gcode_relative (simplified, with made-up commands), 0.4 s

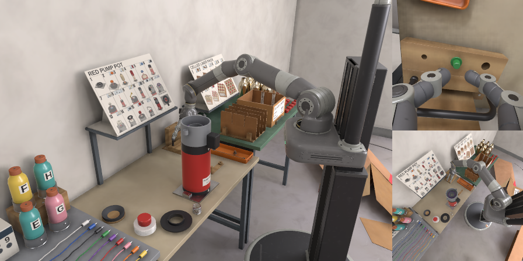R 689 -389 87, 9 4 -99, 22 97 6, 20, tips 0 -23 176, 30 125 157, 0 21 178, -30 125 157. Base. Camera 287 1308 930, 18 -89 -42, -98 -20 -1

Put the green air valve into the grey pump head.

G91 G1 X0.4 Y-0.5 Z-5.4 A0.0 B0.0 C0.0 S20.8
